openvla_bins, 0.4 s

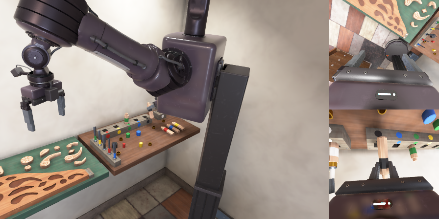R -99 -13 1471, -76 36 55, -47 28 -84, 25. L -382 31 705, -9 90 43, 36 -37 86, 110. Base. Camera 765, 9 -90 -43

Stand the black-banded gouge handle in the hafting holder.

112 121 146 161 101 165 30 128 128 128 128 128 128 255 128 128 128
